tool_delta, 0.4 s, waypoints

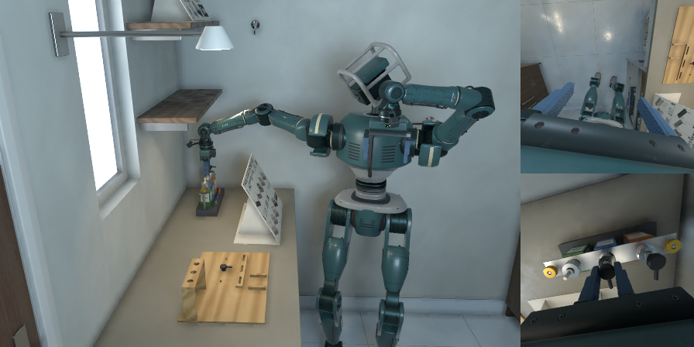R -268 708 2021, 0 100 0, 5 0 100, 24. L 392 422 1322, 0 100 0, -95 0 33, 110. Base. Camera 1683, 0 34 94, 100 1 0

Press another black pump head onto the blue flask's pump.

R500500512500499500476 L500501500500500500500 B500500500
